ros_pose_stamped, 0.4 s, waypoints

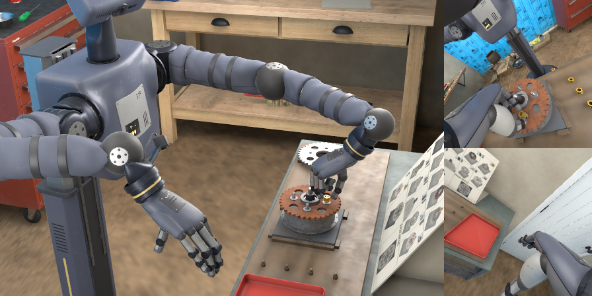R 469 -397 1105, 0 0 -100, 100 0 0, 96, tips 15 -12 123, 21 106 124, 4 106 125, -13 107 122, -28 104 102. L 586 85 973, 0 0 -100, 94 34 0, 7, tips 15 -30 124, 16 -61 125, 6 -43 74, -10 -40 66, -22 -39 59. Base. Camera 939 -1207 1826, -38 79 -48, 91 42 -4
right_pose: {position: {x: 0.4687, y: -0.3965, z: 1.1050}, orientation: {x: -0.707, y: -0.707, z: 0.000, w: 0.001}}
right_gripper: {position: 0.0960}
right_thumb: {thumb_x: 0.0149, thumb_y: -0.0120, thumb_z: 0.1231}
right_index: {index_x: 0.0211, index_y: 0.1056, index_z: 0.1242}
right_middle: {middle_x: 0.0039, middle_y: 0.1063, middle_z: 0.1253}
right_ring: {ring_x: -0.0126, ring_y: 0.1067, ring_z: 0.1216}
right_little: {little_x: -0.0282, little_y: 0.1044, little_z: 0.1022}
left_pose: {position: {x: 0.5862, y: 0.0845, z: 0.9732}, orientation: {x: 0.573, y: 0.819, z: 0.000, w: 0.001}}
left_gripper: {position: 0.0074}
left_thumb: {thumb_x: 0.0155, thumb_y: -0.0299, thumb_z: 0.1243}
left_index: {index_x: 0.0155, index_y: -0.0612, index_z: 0.1246}
left_middle: {middle_x: 0.0062, middle_y: -0.0433, middle_z: 0.0739}
left_ring: {ring_x: -0.0101, ring_y: -0.0401, ring_z: 0.0656}
left_little: {little_x: -0.0217, little_y: -0.0388, little_z: 0.0592}
base: {forward: 0.0000, left: 0.0000, turn_left: 0.000}

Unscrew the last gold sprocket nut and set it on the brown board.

right_pose: {position: {x: 0.4682, y: -0.3962, z: 1.1051}, orientation: {x: -0.707, y: -0.707, z: 0.000, w: 0.001}}
left_pose: {position: {x: 0.5866, y: 0.0856, z: 0.9694}, orientation: {x: 0.572, y: 0.820, z: 0.005, w: 0.000}}
left_gripper: {position: 0.0020}
left_thumb: {thumb_x: 0.0155, thumb_y: -0.0349, thumb_z: 0.1243}
left_index: {index_x: 0.0155, index_y: -0.0599, index_z: 0.1255}
left_middle: {middle_x: 0.0062, middle_y: -0.0433, middle_z: 0.0737}
left_ring: {ring_x: -0.0104, ring_y: -0.0401, ring_z: 0.0656}
left_little: {little_x: -0.0214, little_y: -0.0387, little_z: 0.0593}
base: {forward: 0.0000, left: -0.0001, turn_left: 0.000}
